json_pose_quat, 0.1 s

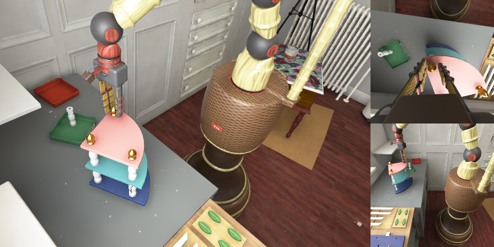R 629 -181 1032, 0 1 -100, -17 99 1, 34. Base. Camera 994 368 1628, -59 -41 -70, -67 73 14
{"arm": {"position": [0.629, -0.181, 1.032], "rotation": [0.000, -0.086, 0.996, 0.007], "gripper": 0.034}, "base": [0.000, 0.000, 0.000]}

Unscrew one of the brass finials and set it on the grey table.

{"arm": {"position": [0.629, -0.182, 1.032], "rotation": [0.001, -0.072, 0.997, 0.006]}}
